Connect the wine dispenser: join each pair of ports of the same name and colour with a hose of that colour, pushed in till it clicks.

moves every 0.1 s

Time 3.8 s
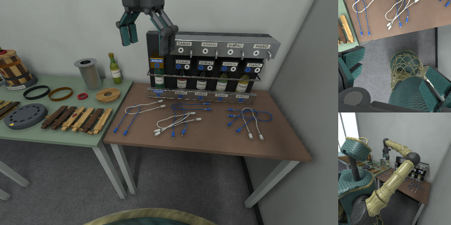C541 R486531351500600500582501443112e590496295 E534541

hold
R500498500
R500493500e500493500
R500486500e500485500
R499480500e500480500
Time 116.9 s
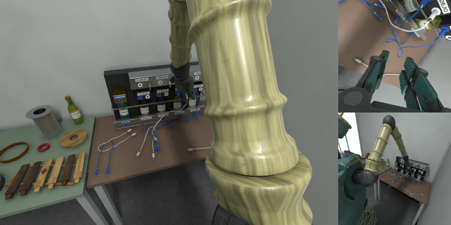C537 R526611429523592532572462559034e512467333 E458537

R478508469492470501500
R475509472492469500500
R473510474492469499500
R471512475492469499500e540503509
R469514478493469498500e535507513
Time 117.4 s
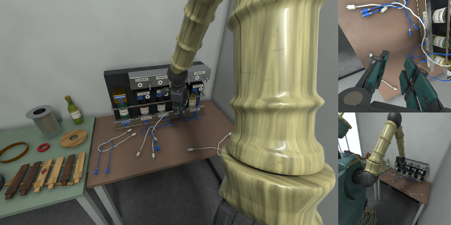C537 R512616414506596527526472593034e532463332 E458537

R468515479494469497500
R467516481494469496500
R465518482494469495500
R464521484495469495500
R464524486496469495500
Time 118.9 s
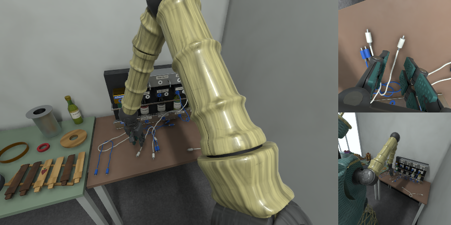C537 R455662398505598519403500526034e499497363 E458537

R489517502
R494509502500500501500
R498505500
R499502500500500500500
hold
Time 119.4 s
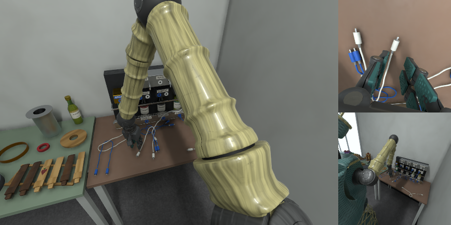C537 R452667399505598519403500525034e493502364 E458537

hold
hold
R503503501498500501500
R506509502495501501500
R507516503491504502500
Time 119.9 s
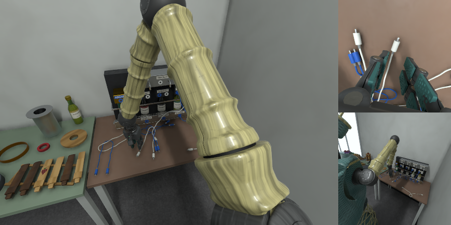C537 R453669399504599516403500525034e498504368 E458537

R507522503489505503500
R505523502488503504500
R502522500488501504500
R501518500490501504500
R501514501493501503500
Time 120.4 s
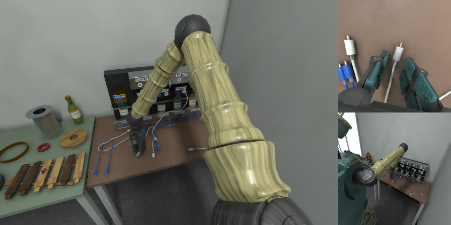C537 R455681400498600495405500530034e520523385 E458537

R500508500496500502500
R499503500498500501500
R499502499
R499503499499500500500
hold
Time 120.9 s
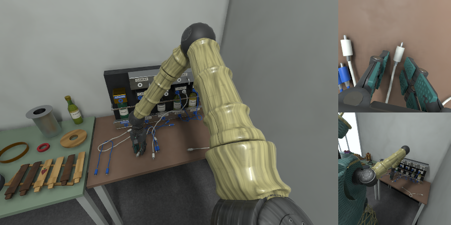C537 R455682401497599490405500531034e524528387 E458537

hold
R500499499
R500496499
R500496501
R500498502
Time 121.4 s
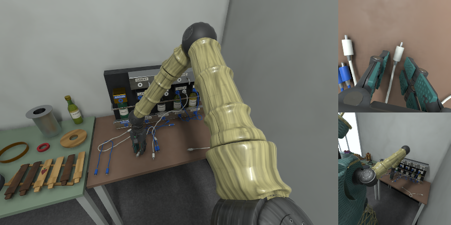C537 R455681401497599490405500531034e525527387 E458537

R500503501
R500506500
hold
hold
R500503500500500500490
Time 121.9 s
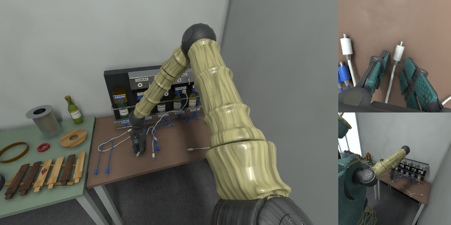C537 R455682401497599490405500531033e525528388 E458537

R500503500500500500490
R500503500500500500490
R500503500500500500474
hold
hold
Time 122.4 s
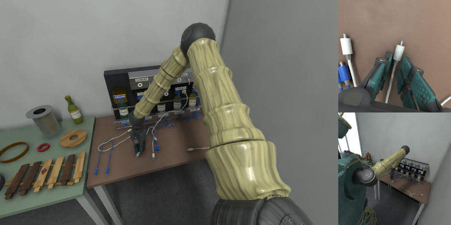C537 R455682401497600491405500531014e524528387 E458537

hold
R500502499
R500497499
R500487499
R500472500500502500500
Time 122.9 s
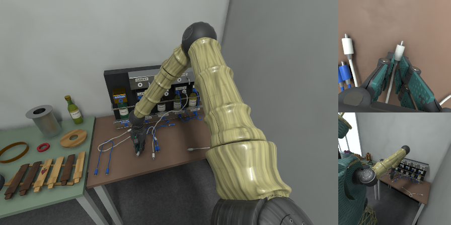C537 R456680401497599490405500531014e526526386 E458537

R500459501500505500500e519476491
R501452503501510499500e519470487
R503449504502516499500e513463481
R503449504502523498500e506458476
R504450503503528497500e500456473
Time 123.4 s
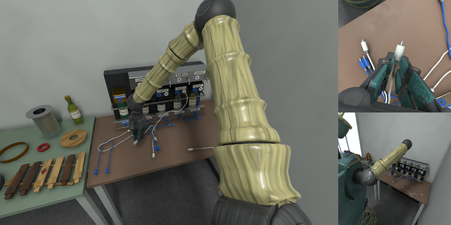C537 R456655403495600494416499553014e534508378 E458537

R504452503503531497500e494457470
R502452505503532497500e491458468
R502453505502532496500
R501454505502532496500
R500454505502532495500
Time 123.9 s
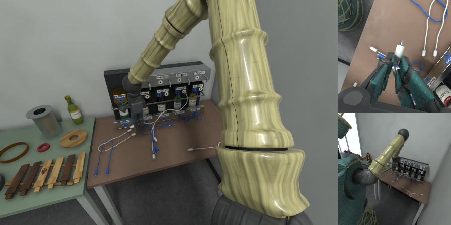C537 R458630405499600500461500592014e530486361 E458537

R499454506501532495500
R497454506500532495500
R497454507500533496500
R496454508500532496500
R496455507499532495500
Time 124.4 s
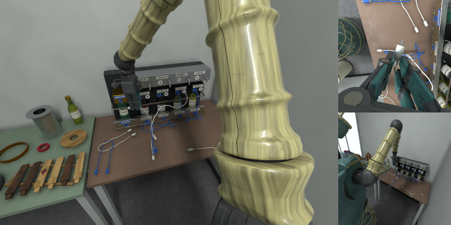C537 R457604409507600498521500598014e521473344 E458537

R494455507499532495500e483489479
R494455508498532496500e485491482
R495453508498530497500
R496451509498527497500
R496451509498521498500
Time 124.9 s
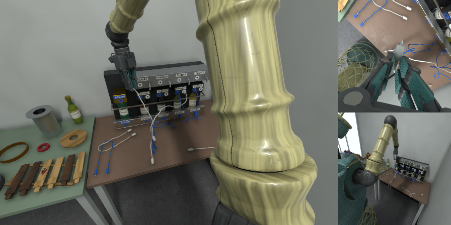C537 R455578413511599489571500570014e513467333 E458537

R497454510498514498500
R499461509499509499500
R500471507
R501480504
R501489502
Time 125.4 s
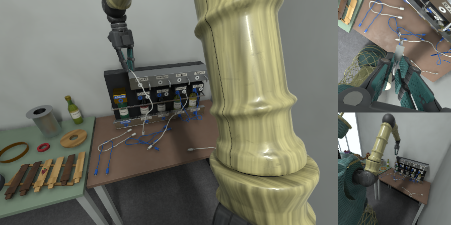C537 R454559417510599486581500558014e512465330 E458537

R500495501
hold
hold
hold
hold
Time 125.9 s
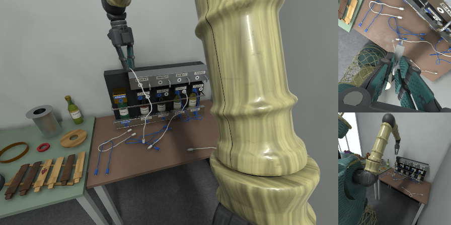C537 R454558418510599486581500559014e512465330 E458537

R500499500
hold
hold
hold
hold
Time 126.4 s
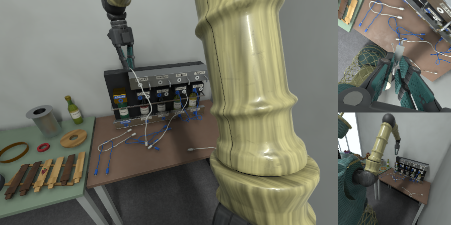C537 R454558418510599486581500559014e512465330 E458537

hold
hold
hold
hold
hold
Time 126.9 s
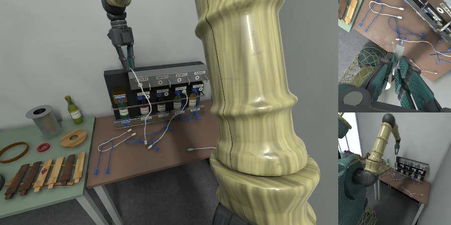C537 R454558418510599486581500559014e512465330 E458537

hold
hold
hold
hold
hold
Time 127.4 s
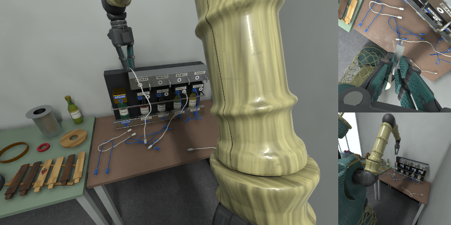C537 R454558418510599486581500559014e512465330 E458537

hold
hold
hold
hold
hold
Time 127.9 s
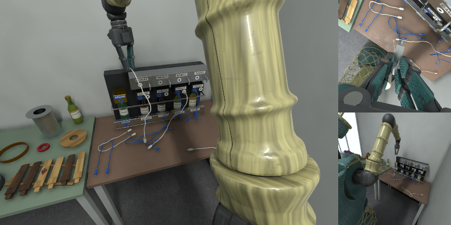C537 R454558418510599486581500559014e512465330 E458537

hold
hold
hold
hold
hold
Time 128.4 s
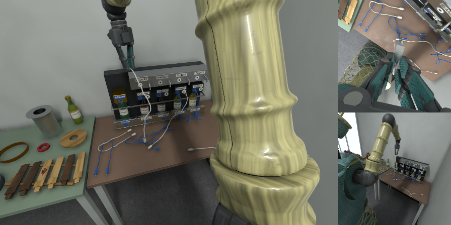C537 R454558418510599486581500559014e512465330 E458537

hold
hold
hold
hold
hold
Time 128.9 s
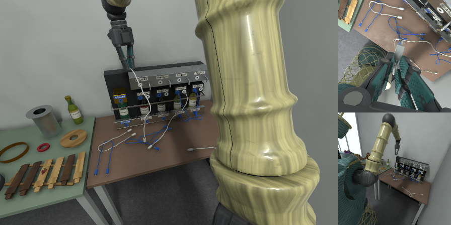C537 R454558418510599486581500559014e512465330 E458537

hold
hold
hold
hold
hold
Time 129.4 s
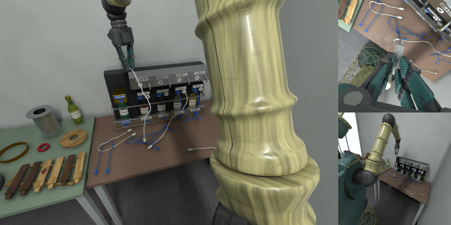C537 R454558418510599486581500559014e512465330 E458537

R502500499
R510499498
R521498498
R534497497
R545497497
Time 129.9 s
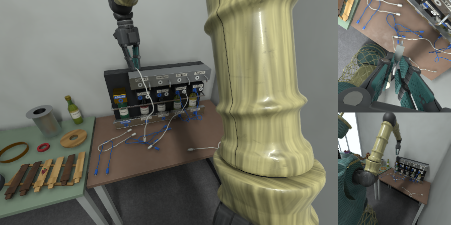C537 R463558417510599486581500559014e518463328 E458537

R551497498501501499500
R552497499
R552497500502502498500
R553497502502502498500e531494489
R553497503503502498500e530495490
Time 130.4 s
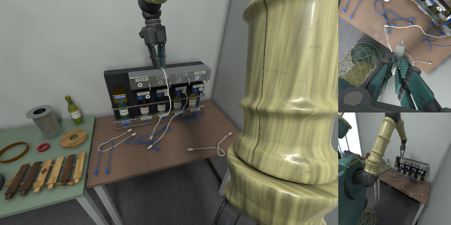C537 R492557417511599489582498556014e536459322 E458537

R553498505503502498500
R552498506504502497500
R551498507504503497500e514496488
R551498509504503497500e500495487
R551499511504503497500e491495488
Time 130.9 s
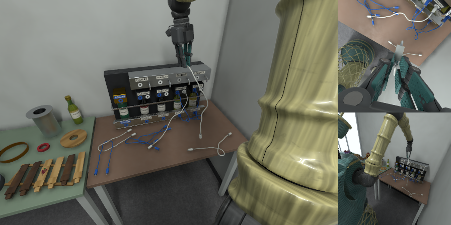C537 R520556421513599494585491552014e546456316 E458537

R550499512505503497500e491496492
R550499513505503496500e492497495
R551500513504502496500e482499499
R550500514504502497500e470500503
R548499516505503497500e465503507
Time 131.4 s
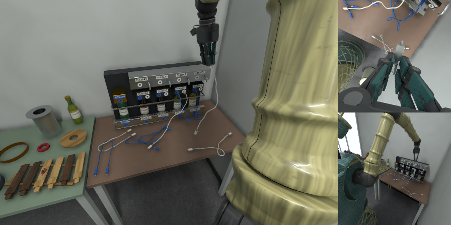C537 R548557427517598501587484547014e539455315 E458537

R549499517505503496500e465506512
R549500517504502496500e467509518
R549501519504502496500e472512523
R547502522505502496500e490512524
R546503524505502496500e508512524
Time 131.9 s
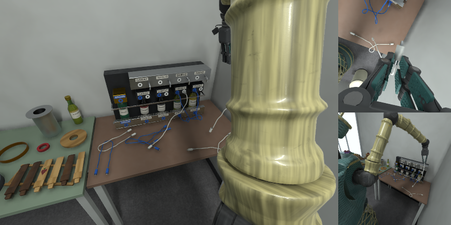C537 R576558437523597508588476541014e528460325 E458537

R544505527504503497500e515513526
R541508531504503497500
R533512538505502496500
R526517541505502496500
R519527538504502496500
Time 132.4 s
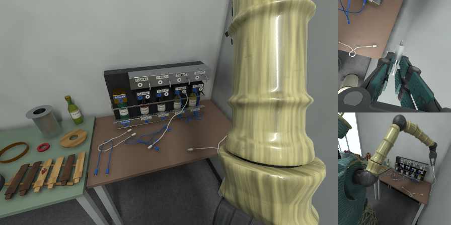C537 R596563455529595513588469535014e537470342 E458537

R513538532504502496500
R505546522505502497500
R498551512505502497500
R492552503504501497500
R487553498504501497500
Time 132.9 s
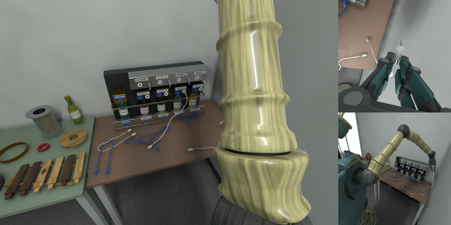C537 R599589465535592518588461529014e534482356 E458537

R481551497503501497500
R475548498503501498500
R467542500502501499500
R461535502501501499500
R454527504501501499500
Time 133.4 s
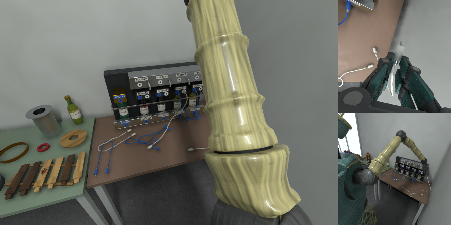C537 R585614465539590521587457525014e518492364 E458537

R451522506
R454518510
R460516514
R473514516
R483510516
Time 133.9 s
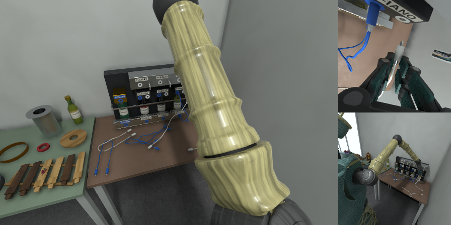C537 R563624472540589521586456524014e503502369 E458537

R492505512
R497502507
hold
R499499500
hold
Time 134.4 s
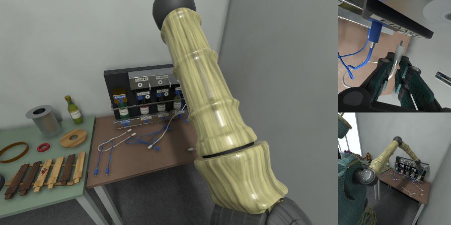C537 R561626476539589521587456524014e503505371 E458537

hold
hold
hold
hold
hold
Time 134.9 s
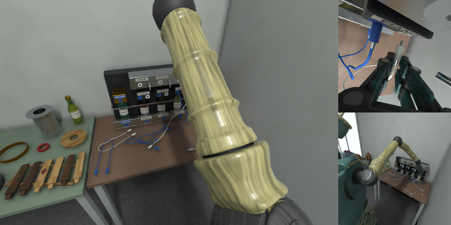C537 R561626476539589521587456524014e503505371 E458537

hold
hold
hold
hold
R499499503
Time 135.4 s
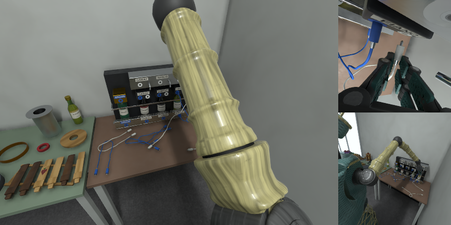C537 R561626476539589521587456524014e503505371 E458537

R498499507
R497500508
R497500507501500500500
R497499508
R496498510502499500500
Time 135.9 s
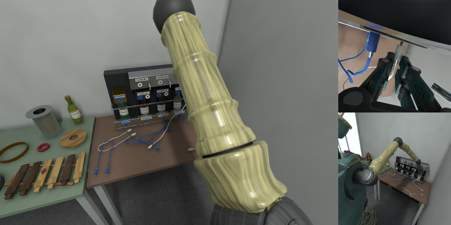C537 R560626480539589521587456524014e503508373 E458537

R496498513
R495498514503498501500
R496498512
R496498510
hold
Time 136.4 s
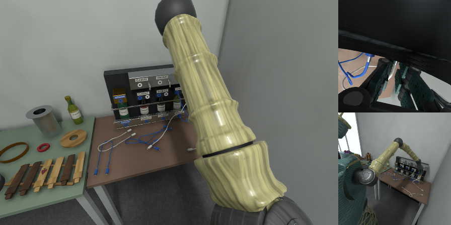C537 R559626482539590521587457525014e504509374 E458537

hold
R498499504502499500500
R500499498501500500500
R501499497
R501499497
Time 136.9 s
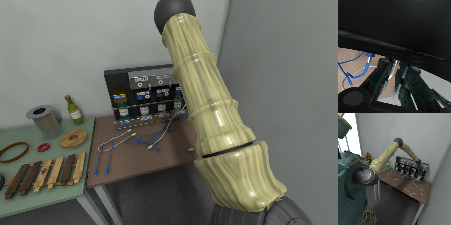C537 R560626481539589522587456524014e504508373 E458537

R500499497
hold
R500499497500500500510
R500499497
hold
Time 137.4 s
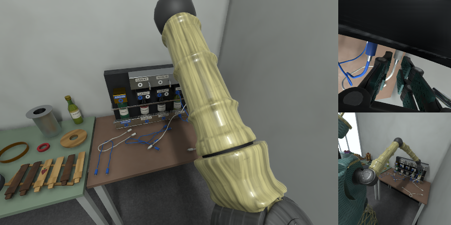C537 R560626480539589522587456524024e504508373 E458537

hold
R499498498
R500495491
R502490482
R504483471500503500500
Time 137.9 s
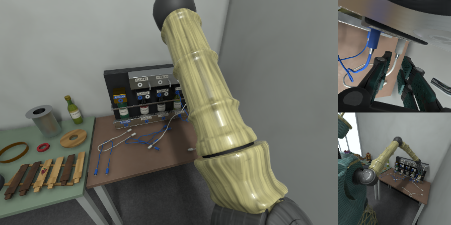C537 R560624476539589522587456524024e503505370 E458537

R507477464499507501510
R513475464499515504500
R520479469499523506500
R526493478499529507500
R529507487499532508500
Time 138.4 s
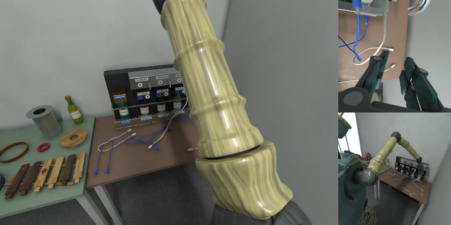C537 R568615460537593509593464495034e504495364 E458537

R530517493500533508500
R529522496502533507500
R527525498503533507500
R524528499504532507500
R521532500505532506500
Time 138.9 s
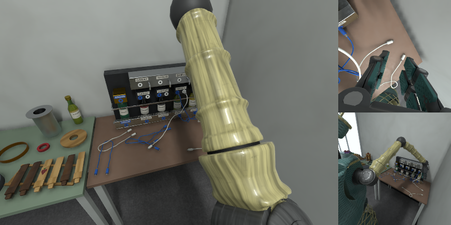C537 R584627458523597493576478439034e516507375 E458537

R517535501506532506500
R512537501507532505500
R508538500507532504500
R505540500508531503500
R503542501508530502500e502527513
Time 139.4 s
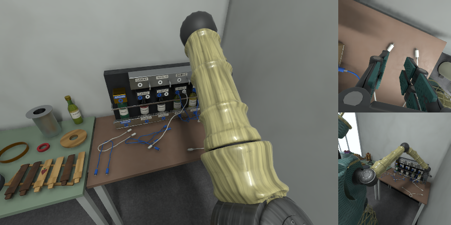C537 R590648459511599495527492404034e523521384 E458537

R502542499506525501500e500528512
R500540499505518501500e500525510
R498533498504510501500e501518507
R498524496502504500500e502513505
R498514497
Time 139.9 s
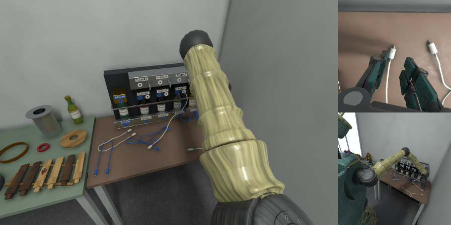C537 R590668458508600499498500400034e523534389 E458537

R498506498
R499502499
R500500499
hold
hold
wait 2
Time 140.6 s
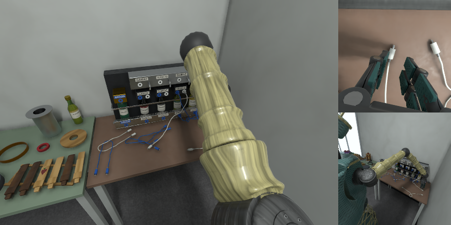C537 R590670458508600500498500400034e524535390 E458537

R497502502
R495506504
R494512505500500501500
R494517505
R496519503
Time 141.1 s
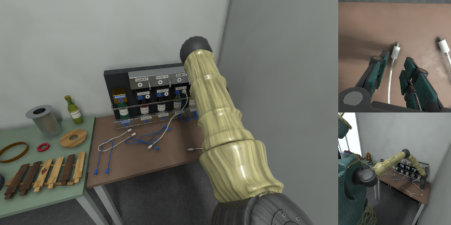C537 R588675460507600499498500400034e524539391 E458537

R499518501500501501500
R499514499
R500510499501500501500
R499506500
R499503499
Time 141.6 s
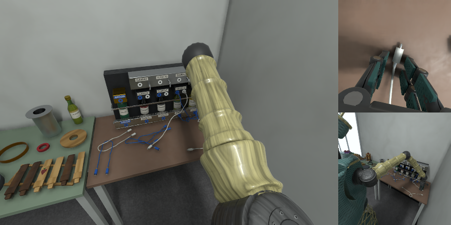C537 R587683461506600500497500400034e526544393 E458537

hold
hold
hold
R500501500500500500490
R500501500500500500490
